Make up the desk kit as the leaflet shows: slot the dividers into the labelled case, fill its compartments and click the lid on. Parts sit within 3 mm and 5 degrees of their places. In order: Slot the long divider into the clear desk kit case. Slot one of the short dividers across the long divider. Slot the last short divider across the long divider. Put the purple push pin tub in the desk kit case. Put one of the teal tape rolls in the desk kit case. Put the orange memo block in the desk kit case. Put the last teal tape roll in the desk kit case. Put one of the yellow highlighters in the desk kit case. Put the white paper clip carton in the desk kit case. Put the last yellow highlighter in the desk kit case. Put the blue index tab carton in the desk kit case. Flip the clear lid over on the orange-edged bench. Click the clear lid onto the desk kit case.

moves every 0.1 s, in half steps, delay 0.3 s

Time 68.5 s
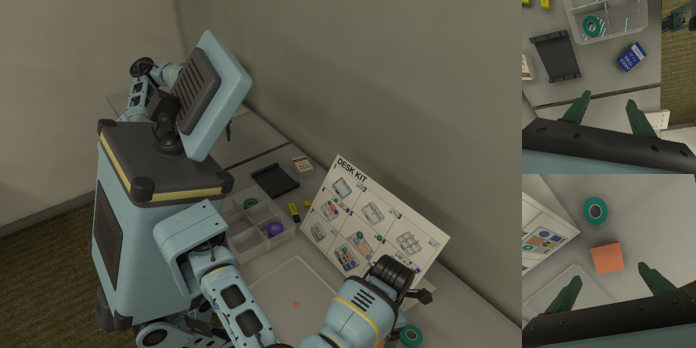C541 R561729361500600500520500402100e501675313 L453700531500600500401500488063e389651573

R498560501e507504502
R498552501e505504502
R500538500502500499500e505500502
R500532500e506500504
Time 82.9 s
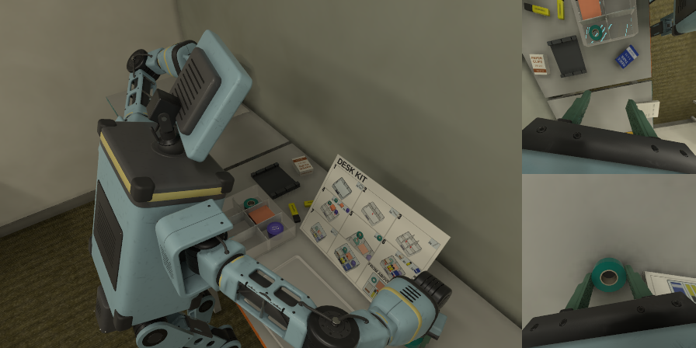C541 R588754367500600499419501559055e524678331 L453678531500600500401500488063e390643570

R480408522500492500500
R464424542498484501500
R450446562499478503500
R439466574501474502500e505484502
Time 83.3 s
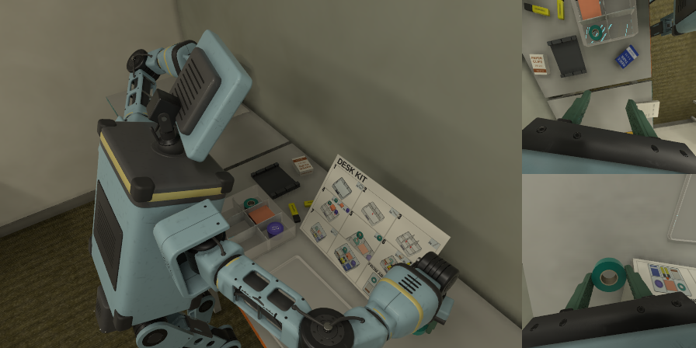C541 R587734368501600500419501558055e522675329 L452678531500600500401500488063e390643570

R436472577500472500500e504486505
R434472578501472502500
R434476578501472502500
R436474577501472502500
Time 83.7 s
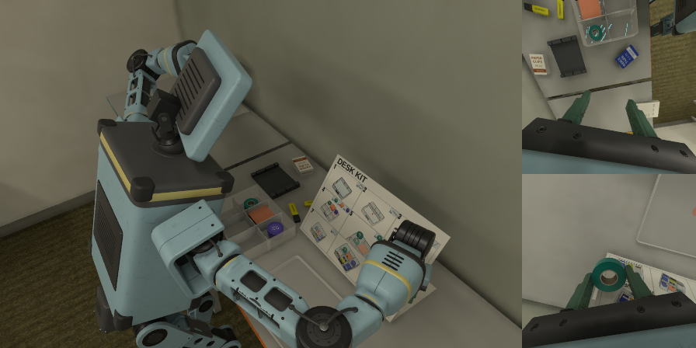C541 R576723383501600500410501543055e521672328 L453678531500600500401500488063e390643570

R434472578501472502500
R433472576500474500500
R434474578500472500500e528478539
R436474577501472502500
